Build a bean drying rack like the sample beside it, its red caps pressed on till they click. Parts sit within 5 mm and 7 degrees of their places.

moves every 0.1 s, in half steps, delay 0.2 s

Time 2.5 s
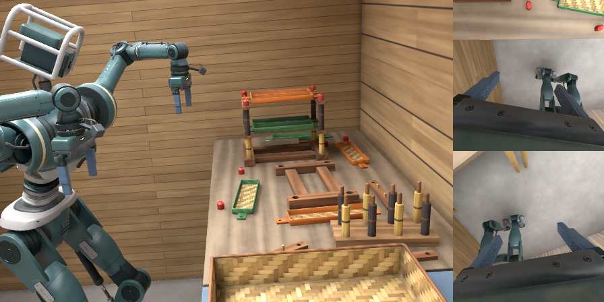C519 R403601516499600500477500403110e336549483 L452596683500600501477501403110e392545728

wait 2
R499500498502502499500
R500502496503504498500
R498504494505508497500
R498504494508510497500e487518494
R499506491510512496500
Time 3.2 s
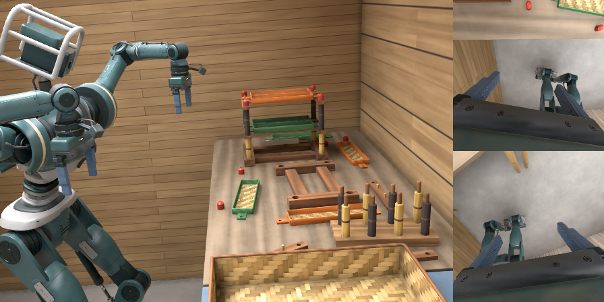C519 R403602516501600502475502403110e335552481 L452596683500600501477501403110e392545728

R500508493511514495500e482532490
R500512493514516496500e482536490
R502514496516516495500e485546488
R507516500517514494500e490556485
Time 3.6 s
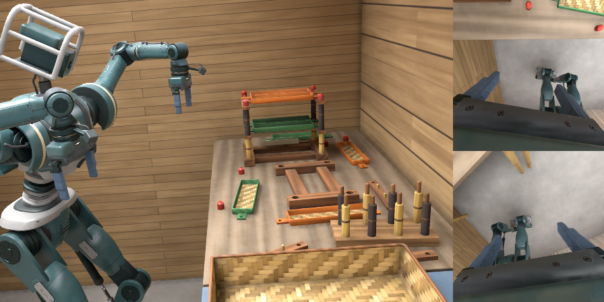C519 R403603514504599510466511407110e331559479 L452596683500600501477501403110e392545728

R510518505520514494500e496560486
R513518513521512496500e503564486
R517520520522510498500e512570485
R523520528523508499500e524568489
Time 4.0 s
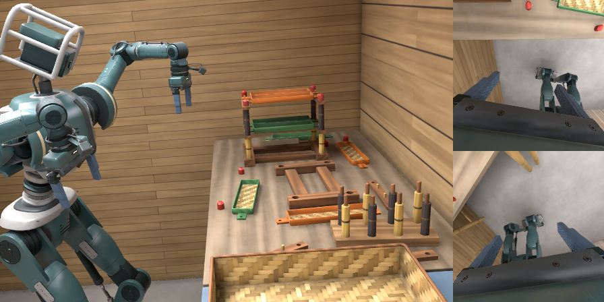C519 R404607515510597523456526414110e330572476 L452597683500600501477501403110e392545728

R528518537523504499500e537564491 Le500500500
R531516545521500499500e548560493
R534510554517496501500e561554495
R534510561515494502500e568548499
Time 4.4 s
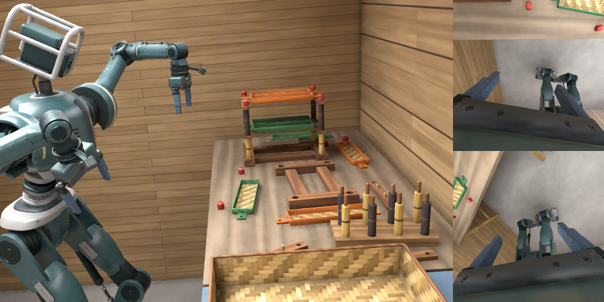C519 R410611522513591539453540422110e338587474 L452596683500600501477501403110e392545728

R534504568511490502500e575534502
R532502572507488503500e583520507
R529498572502486503500e588508513
R524498572498486504500e588500515
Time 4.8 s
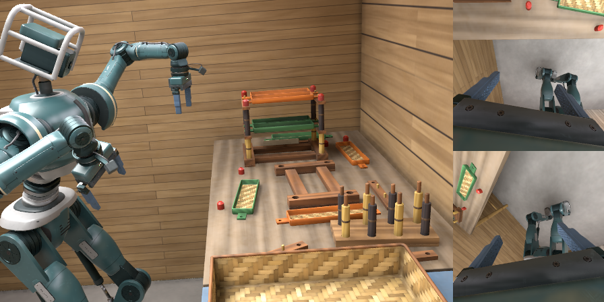C519 R417613536508587549457547423110e355595475 L452596683500600501477501403110e392545728

R520496573492486503500e589484521
R515496569488484503500e587472525
R511498562485484502500e579462528
R508500554481488500500e571456531
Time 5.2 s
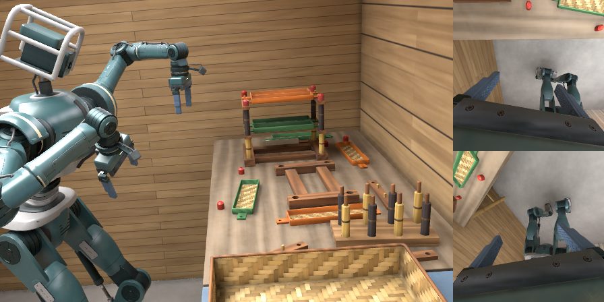C519 R422612550501588547463544418110e371594478 L452596683500600501477501403110e392545728

R506500546478490499500e564450530
R505502537477492498500e555448534
R505504530477494498500e545444533
R503504524477494498500e538444533
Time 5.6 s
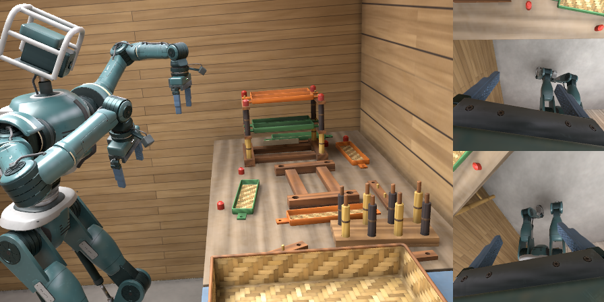C519 R424612563496595531473529408110e390581486 L452596683500600501477501403110e392545728

R503502517476496496500e532448532
R504504510478498495500e525456529
R502504506481498496500e520460528
R502502503485498498500
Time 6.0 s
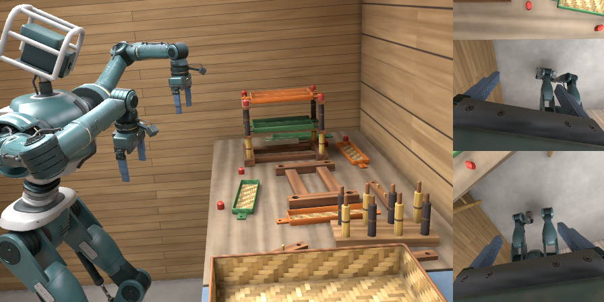C519 R425613568497599513476512404110e397570494 L452596683500600501477501403110e392545727

R504502502489500498500e509474518
R503502501492500498500
R500500500494500499500
hold
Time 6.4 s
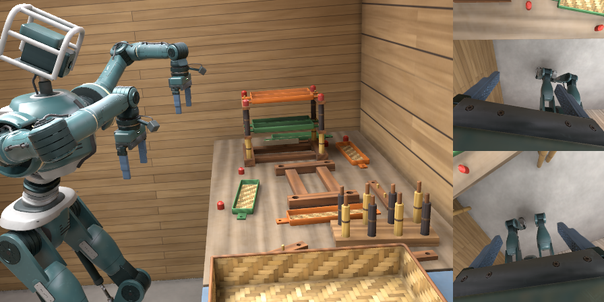C519 R426614569499600502477501403110e400564498 L452597683500600501477501403110e392545728

hold
hold
L499500503
L499502506497498499500
L498506508496498500500
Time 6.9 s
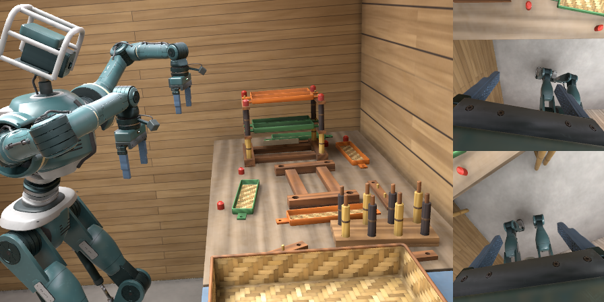C519 R426614569500600500477500403110e400564498 L452596683500600501477501403110e391545728

L498508511493498500500e490514511
L499510513492498498500
L497514514490498499500
L497518514488498500500
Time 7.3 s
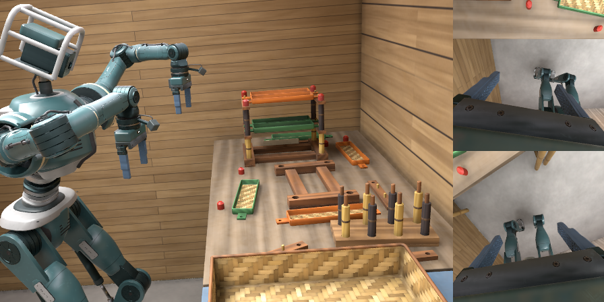C519 R426614569500600500477500403110e400564498 L451598685500600496478496402110e389549731

L498522511487498501500e490538518
L499526506484500501500e492542517
L499528498482502502500e496554519
L502532492482504502500e503558517
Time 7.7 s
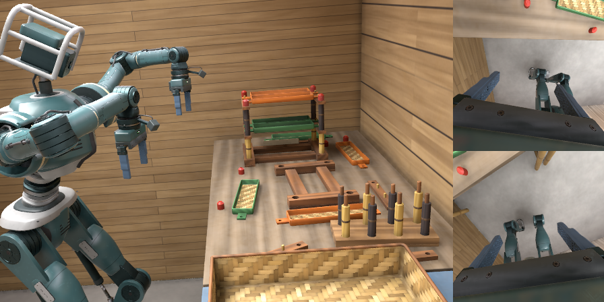C519 R426614569500600500477500403110e400564498 L451602687500599486480487403110e387559735

L504534483481508500500e509562514
L505534471481512500500e518568510
L506532461481514500500e528566503
L509532451484518501500e536562496
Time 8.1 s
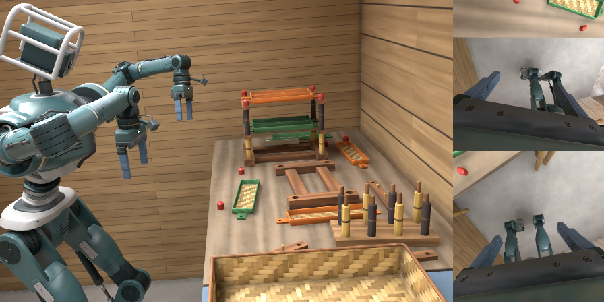C519 R426614569500600500477500403110e400563498 L451609685499596472475472407110e389573738

L510528441486522500500e546558490
Re500500500 L509524433487526499500e551550484
L509516425489528498500e558542480
R500500500 L508510419492532495500e566530473
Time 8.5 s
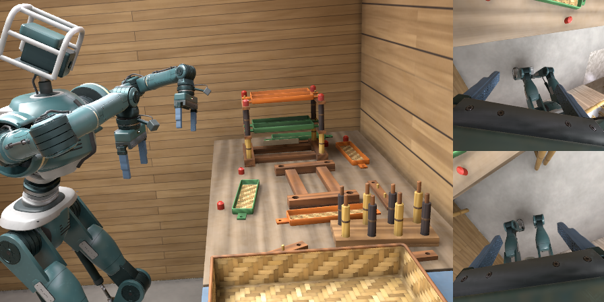C519 R426614569500600500477500403110e400564498 L453616674493592461462461416110e399585736

L506508420496534493500e565518468
L505502421497534492500e566508463
L501500423502534492500e568500457
L500498429508534490500e565486457
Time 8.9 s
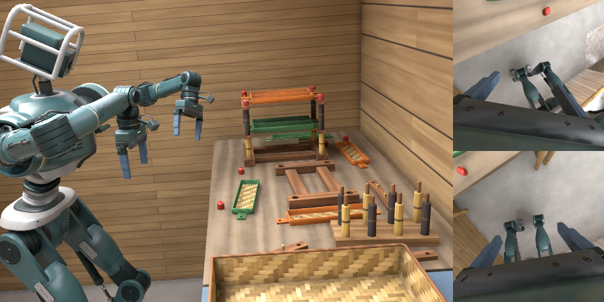C519 R426614569500600500477500403110e400564498 L455618656487590459441459430110e414590729

L497494436510532489500e559474455
L497492443511530488500e553466457
Re499502498 L495494451515530486500e548460456
L498492459516526485500e540458455
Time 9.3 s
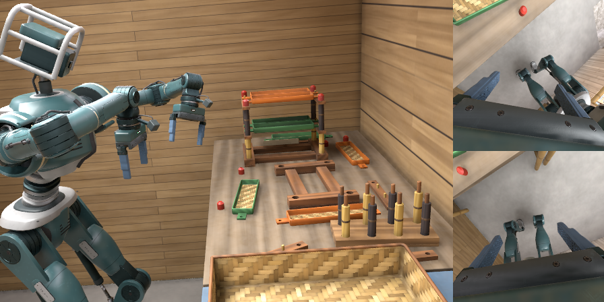C519 R426614569500600500477500403110e400564498 L455617641484593468423468445110e427585719

L499492468518524487500e532454461
L498494475516520488500e524452463
L502492480516518488500e519454467
L502492485516516488500e516460469
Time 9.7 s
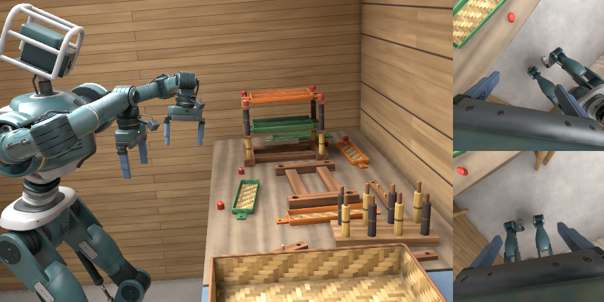C519 R426614569500600500477500403110e400564498 L454616632489598483410483459110e435575709

L502494489514512489500e512468474
L503496493512510493500e508472479
L502496496510508494500
L503496498508504495500e501476487
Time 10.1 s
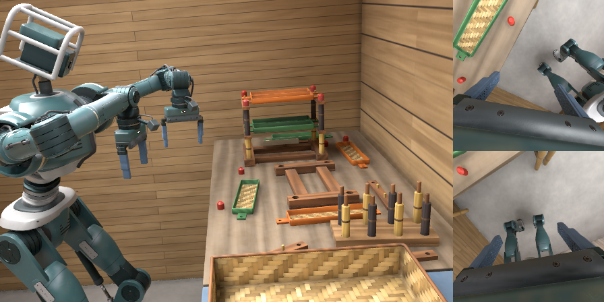C519 R426614569500600500477500403110e400564498 L454614629497600495405495468110e438567703

L502496499505502497500
hold
hold
hold
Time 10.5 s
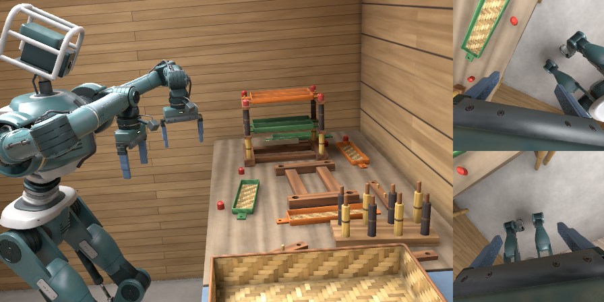C519 R426614569500600500477500403110e400564498 L455614629500600501404500471110e438564701

B503500502
B511502508
L502502499 B522504517
B533506526
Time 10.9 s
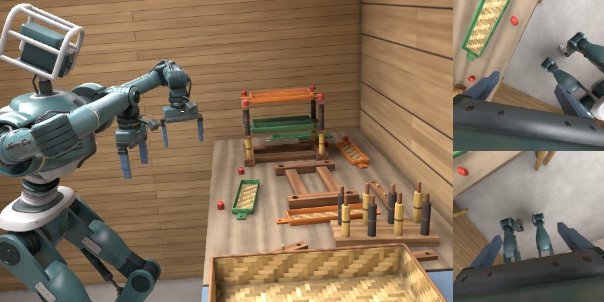C519 R426614569500600500478500403110e401564498 L455613629500600500404500471110e438564701

B542507533
B550509538
B556510543
B560511547
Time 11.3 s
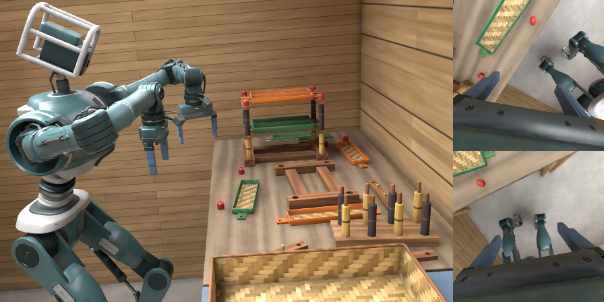C519 R446614575500600500486500401110e422564502 L469614638500600500407500462110e445564707

B563512549
B564513549
B562513549
B559512546
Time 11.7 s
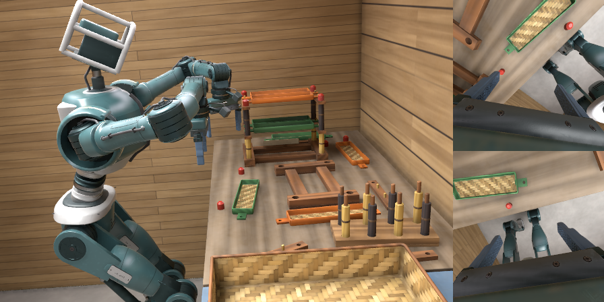C519 R482614592500600500503500400110e475564517 L495614657500600500415500448110e460564723

B554510542
B548508537
B540507531
B531505524
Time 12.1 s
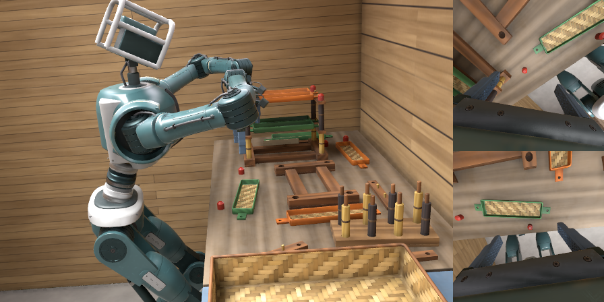C519 R508614609499600500516500401110e511564534 L512614676499600500422500437110e469564736

B520504516
B509502508
hold
hold
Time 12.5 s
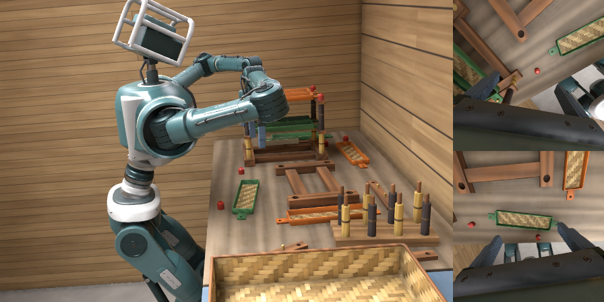C519 R518614617499600500521500402110e525564543 L518614684499600500426499433110e472564742

hold
hold
hold
hold
R511502484500508500460
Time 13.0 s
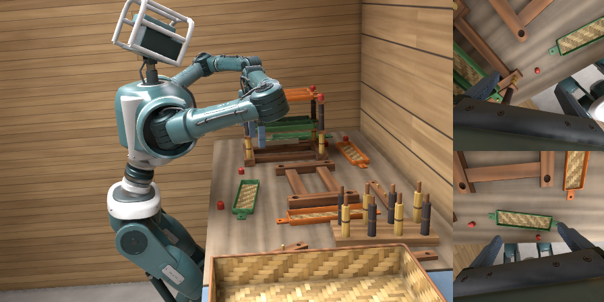C519 R517614617500600500521500402110e524564542 L518614684499600500426500433110e472564742

R524506463500518500460
R542510435500530500460
R556512413500540500460
R562514404500544500460
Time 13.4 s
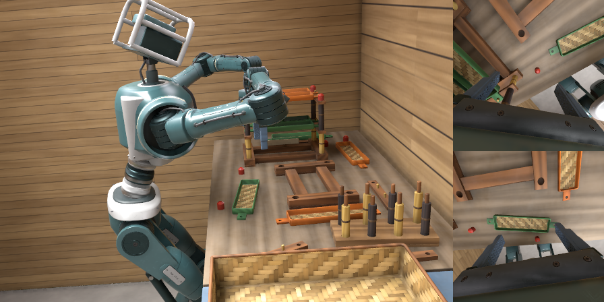C519 R521615612500600500512500401097e523565538 L518614684499600500426500433110e472564742

R563516401498546501463e453518426
R564516400497546499500
R566514402499546498500
R566514402500546500500
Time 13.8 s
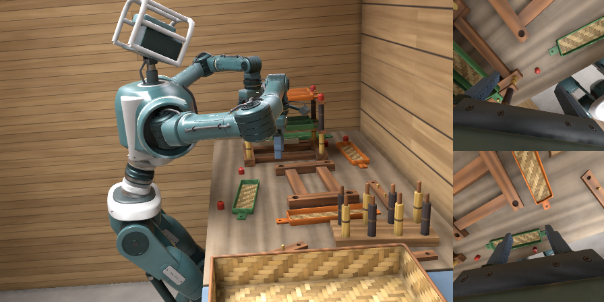C519 R537618587499600500473500404056e511571517 L518614684500600500426500433110e472564742

R564514400498546501500
R564514400497546499500
R566514402499546498500
R564514403499546498500e480502484
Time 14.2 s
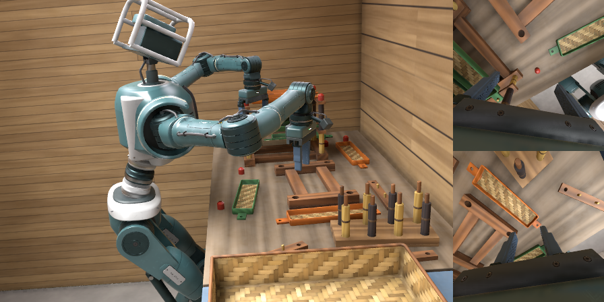C519 R551621565499600500441499419046e503575509 L518614684500600500426500433110e472564742

R564516403497546499500
R559512410499542498500
R552512422500536500500
R540508444499526498500
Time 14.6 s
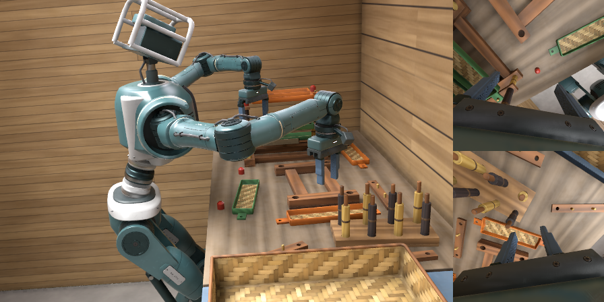C519 R565625544499600500417499444046e501577506 L518614684500600500426500433110e472564742

R524504466499516498500
R512500485499508498500
hold
R501500502
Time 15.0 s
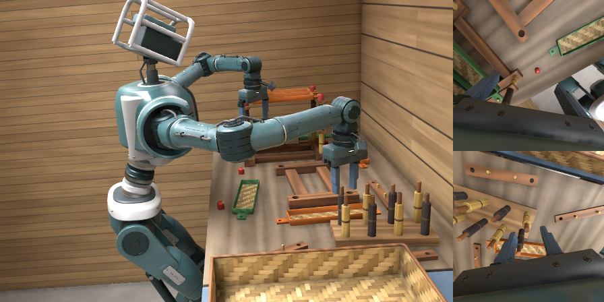C519 R571626535499600500410499457046e502577507 L518614684499600500426500433110e472564742

hold
R500504500
R501524502
R500548504
